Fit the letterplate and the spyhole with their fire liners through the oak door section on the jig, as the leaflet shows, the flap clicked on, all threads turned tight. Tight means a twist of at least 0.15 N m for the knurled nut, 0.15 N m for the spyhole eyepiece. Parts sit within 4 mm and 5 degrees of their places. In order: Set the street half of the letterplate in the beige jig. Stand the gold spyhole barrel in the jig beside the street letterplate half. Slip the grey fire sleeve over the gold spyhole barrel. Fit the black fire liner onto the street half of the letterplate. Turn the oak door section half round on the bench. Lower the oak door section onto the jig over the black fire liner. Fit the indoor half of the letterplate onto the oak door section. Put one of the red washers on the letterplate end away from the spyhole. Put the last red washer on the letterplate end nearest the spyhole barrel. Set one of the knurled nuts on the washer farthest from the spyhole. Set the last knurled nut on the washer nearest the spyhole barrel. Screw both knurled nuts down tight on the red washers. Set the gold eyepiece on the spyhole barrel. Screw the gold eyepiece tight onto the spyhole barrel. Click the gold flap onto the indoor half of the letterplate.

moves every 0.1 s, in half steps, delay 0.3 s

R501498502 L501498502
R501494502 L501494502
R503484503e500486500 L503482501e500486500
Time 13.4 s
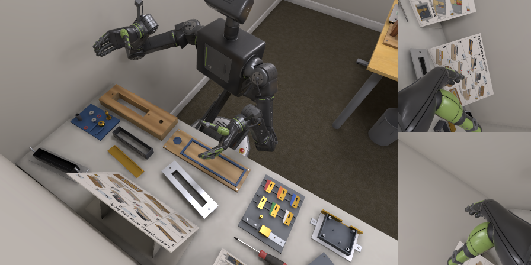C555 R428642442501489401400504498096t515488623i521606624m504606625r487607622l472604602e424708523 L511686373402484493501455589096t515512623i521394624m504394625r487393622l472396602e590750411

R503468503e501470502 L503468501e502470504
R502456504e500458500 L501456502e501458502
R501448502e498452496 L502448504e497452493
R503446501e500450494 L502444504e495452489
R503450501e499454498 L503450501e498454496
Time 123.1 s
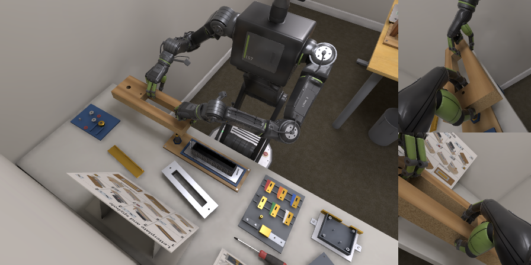C555 R461713452482595474449469420037t514521624i523572625m506572626r490543556l478541551e501712547 L498714418482598512582521446043t515482624i524424625m506424625r490457556l478458551e596695388

B492534502
B495522501
hold
hold
hold
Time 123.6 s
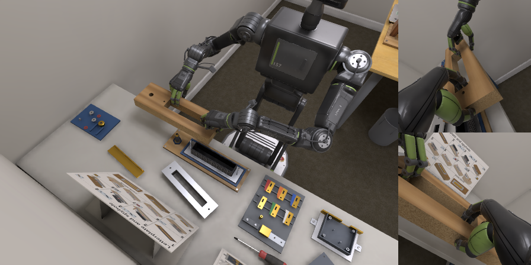C555 R487713442483595474450469419037t514521624i523572625m506572626r490543556l478541551e526712538 L524714408482598512582521447043t515482624i524424625m506424625r490457556l478458551e621695380

hold
hold
hold
hold
hold
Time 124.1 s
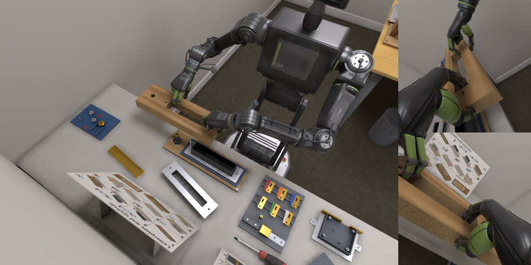C555 R488714442483595474450469419037t514521624i523572625m506572626r490543556l478541551e528712537 L524714408483598512582521447043t515482624i524424625m506424625r490457556l478458551e623695379

hold
hold
R517490484 L516494482
R532488463 L531494461503500501500
R546488439 L546494439
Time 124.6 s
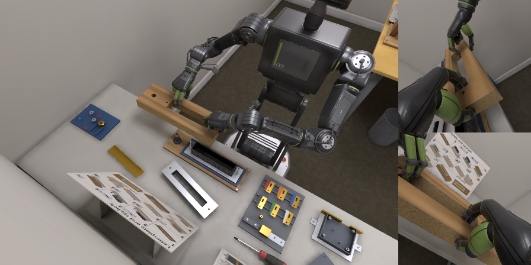C555 R489714441483595474450469419037t514521624i523572625m506572626r490543556l478541551e528712537 L525714408483598512582521447043t515482624i524424625m506424625r490457556l478458551e624695379

R553492426 L554496427
R558492421 L558498421
R558492421 L558498421
R559492423 L559496423
R559492423 L559496423
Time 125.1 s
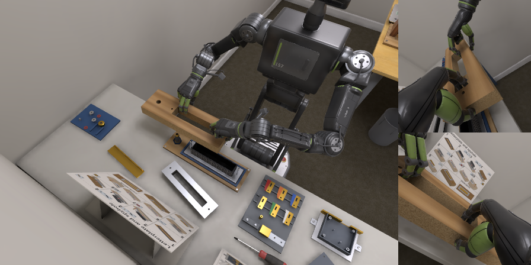C555 R497714430483595474450469419037t515521624i523572625m506572626r490543556l478541551e523716526 L533714396483598512582521447043t515482624i524424626m506424625r490457556l478458551e632695375

R557490424 L557496424
R554490427 L554496427
R545492442 L545496442
R533492460497500503500 L531496461
R518492482 L516496480
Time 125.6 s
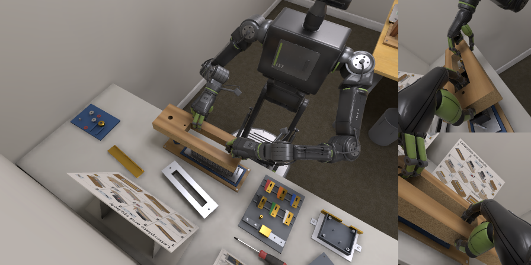C555 R512714408483595475449470419037t514521624i523572625m506572626r490543556l478541551e524723500 L548715374483598512582521447043t515482624i524424626m506424625r490457556l478458551e644694370

hold
hold
hold
hold
Rt506539485
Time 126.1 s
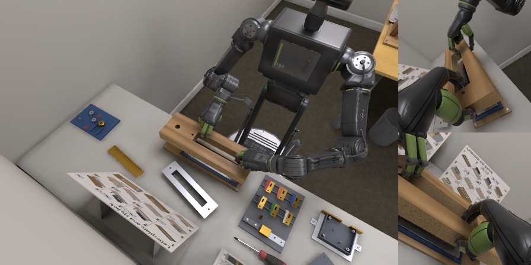C555 R518714398483595475450470419037t514521624i523572625m506572626r490543556l478541551e527724488 L555715364483598512582521447043t515482624i524424625m506424625r490457556l478458551e648692369

R500496506496502502500 L500500504501502502500
R495506513496504500500 L493506509501504502500
R493512514 L489512511498504501500
R496512510496502502500 L494514507
R500508504 L499512503
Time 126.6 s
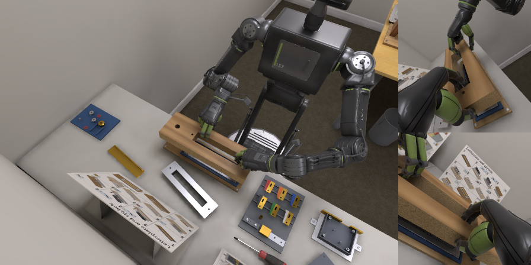C555 R518715399483595475449469419037t515521624i523572625m506572626r490543556l478541551e527724489 L554715364483598512582521447043t515482624i524424625m506424625r490457556l478458551e648692369

R503506503 L503510501
R503504503 L504506500
R503498501
L503498503
hold
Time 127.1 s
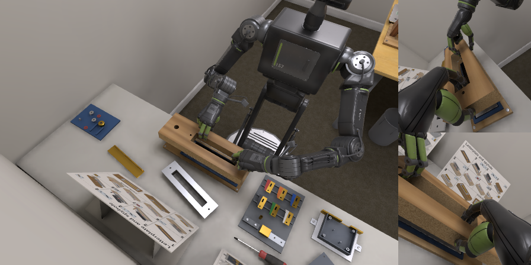C555 R517720400483595474448469420037t515521624i523572625m506572626r490543556l478541551e529725494 L552719366484598511581520445043t515482624i524424625m506424625r490457556l478458551e646694370

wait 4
L503496503
hold
hold
R503502503 L503506503
R503510503 L503514503
R503512503 L503516503
R503508501 L503514503
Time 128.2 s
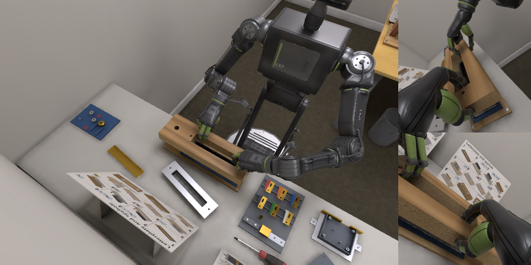C555 R517720400483595474448469420037t515521624i523572625m506572626r490543556l478541551e529725494 L553720366484598511581520445043t515482624i524424625m506424625r490457556l478458551e646694370

R503508501 L503512503
R503506503 L503510503
L503504503t505459486
hold
hold
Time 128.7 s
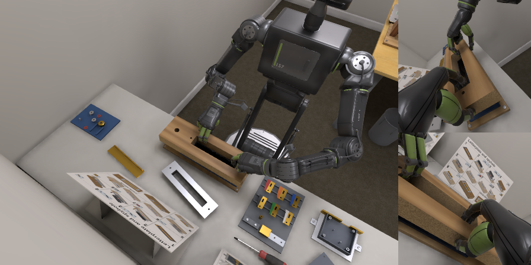C555 R517725400483595474448469420037t515521624i523572625m506572626r490543556l478541551e531726497 L553725366484598511581520445043t515482624i524424625m506424625r490457556l478458551e647696371

hold
R501504502 L503508503
R501516502 L503520503502500504500
R503518501e500500511 L503522503
R503512501 L505518502
R503508501 L503514503501500502500
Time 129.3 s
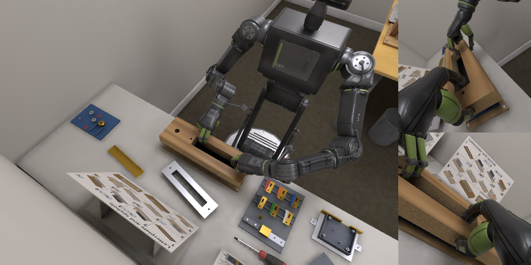C555 R517727400483595474448469421037t515521624i524572625m506572626r490543556l478541551e531727498 L553727366484598511581520445043t515482624i524424625m506424625r490457556l478458551e647697371

R503506503 L503510503
hold
R503496503
L503502503
hold
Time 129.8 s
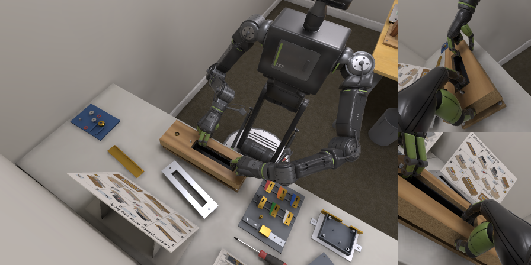C555 R517732400483595474448469421037t515521624i524572625m506572626r490543556l478541551e532727501 L553732366483598511581521445043t515482624i524424626m506424625r490457556l478458551e647699373

Rt505536487i498481495m500481492 Lt505462488i497521495m500519494
Rt504528491i498485496m500484494l500501499 Lt504470492i498517496m500515495
Rt503520495i499490498m500489496r500500499 Lt503479495i499513497m500511497r499499499
Rt502514497i499493498m500492497 Lt503486497i499509498m500508498
R503494501t502511498i499495499m500493498 Lt503489499i499508499m500506499
Rt502508499i499496499m500495498 Lt503491499i499506499m500505499
Rt501507500i500497500m500496499r500500501l501499501 Lt502493499i500505499m500504499r500501501l500501501
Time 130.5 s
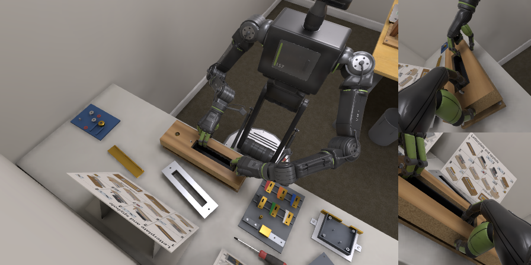C555 R517732400483595474448468421038t515520624i523572625m506572625r490543555l478542550e532727501 L553732366483598511581521445044t515483624i523424625m506424625r490457555l478458550e647699373

Rt501506500i500498500m500497499r500499502l501499502 Lt502494500i500504500m500503500r500501502l501501502
Rt500506499i500499500r500499503l501499503 Lt501495500r500501503l501501503
Rt500505499m500498499r500499504l501499503 Lt501495500i500503500m501502500r500501503l501501503
Rr500499504l501499503 Lt501495500r500501503l501501503
Rt500503500l500499503 Lt500496500r500501503
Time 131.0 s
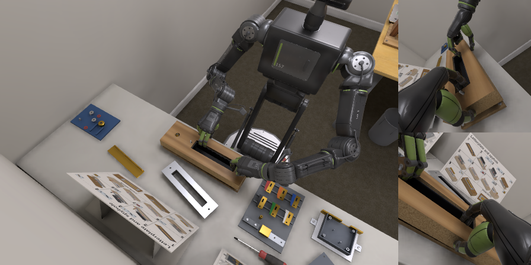C555 R517732400482595473448468421040t516518625i523572625m507572625r490543557l478541551e532727501 L552732366482598512581521445046t515485624i523424626m506424625r490458557l478459552e647699373

R500504500502498499500t500502500i501501500m500501501l500500502 L502502499499500498500t500498500i500501500m500501500r500500501l500500501
Rt500498500i501505500m500505501r500500502l500500502 Lt500499500r500500499l500500499
Rt500492500i500511500m500512501r500498503 Lt500502500i500499500m500499500
Rt500489500i500513500m500514500r500498504l500500502 Lt500504500i500497500m500496500r500500498
Rt500491500r500499503 L503500501t500507500i500492500m500492500r500499500
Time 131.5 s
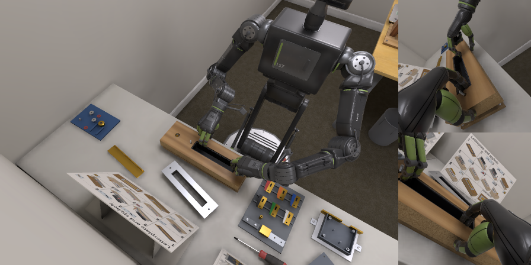C555 R517732400483595473448468421038t515519625i524572625m507571624r490541561l478540556e532727501 L553732366482598512581521445046t515485625i523424626m507424625r490459561l478460555e647699373

Rl500500502 L503500501t500505499i500491499m499491500r500500502l500500502
Lm499491500l500500503
Rl500499501 Li500499500m500491501r500500502l500500503
R501492502 L501490502m500499500r500500502
R500472500l501499500 L503470501t500499500m500502500r500500502l501500502e502484490
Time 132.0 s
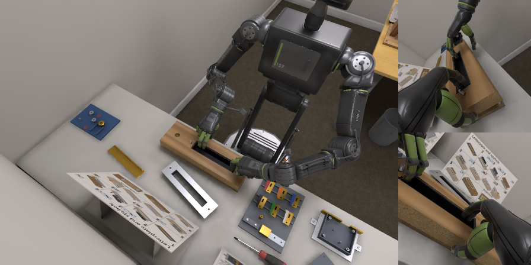C555 R517732400483595474448468420063t515508625i524586625m507586625r490540566l478540559e532727501 L553732366483598512581521445060t515491624i523415625m506417625r490459561l478460555e647699373

R498454490500502500500l501500500 L509452496498496501500m500503500r500500502
R489452463501506497500 L525444487500484504500r500500502
R479462435501508493500 L543448478502474506500l500501501
R473474416503510492500 L555460471503468507500r500501501
R470484408505510491500 L556472468501466508500r500501501
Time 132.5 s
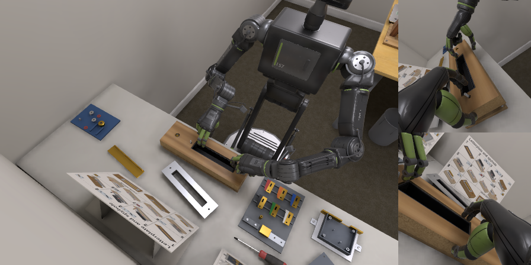C555 R516726398483595474447469421064t515508625i524586625m507586625r490540566l479539559e530726498 L554726365482598511582521447061t515491624i523415626m506415625r490459564l479460558e648697371

R470492407507510491500 L556474468501466508500
R469500405511512489500e490454398 L557472470501466508500
R467506405515512489500e470432402 L557474472501466508500
R464510409520512490500e461412408 L554476473501468508500
R464512415520512490500e472406412 L551480472500468506500
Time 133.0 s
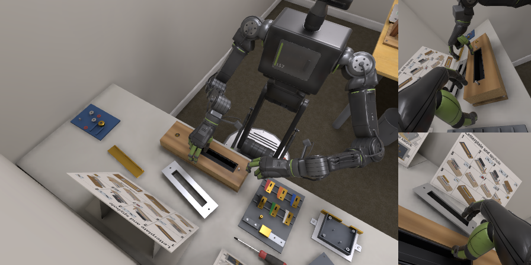C555 R508722374490598480438478425064t515508625i524586625m507586625r490540566l479539559e529721471 L568717356473596505593527475060t515491624i523415626m506415625r490460565l478461559e667697371

R467514427518512490500e498414416 L551482472500468506500
R478522453511508495500 L552484474500468506500
R489526479506504498500 L554484473499468507500
R496520495 L554488473499468507500
L554490473499466507500
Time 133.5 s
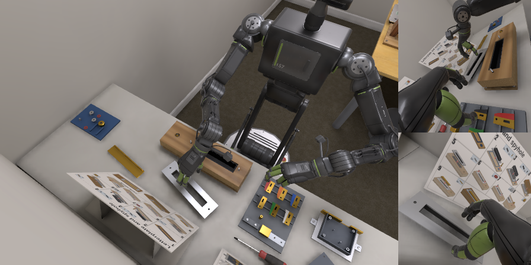C555 R500727351499600499429499430064t515508625i524586625m507586625r490540566l479539559e524697443 L583711346466594496594534508060t515491624i523415626m506415625r490460566l478461559e689694376

L554492473499466507500
L553496471496466506500
L551498472496466506500
L551500472496466506500
L552502474496466506500
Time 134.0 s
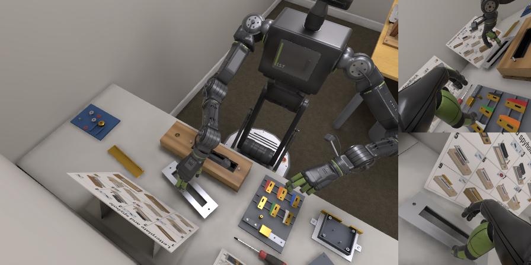C555 R500730350500600500428500430064t515508625i524586625m507586625r490540566l479539559e525696442 L597709338463592484585540533060t515491624i523415626m506415625r490460566l478461559e702691382

L552504474496466506500
L549502473496466506500
L549502473496468506500
L545502477495470504500
L536502483497476503500
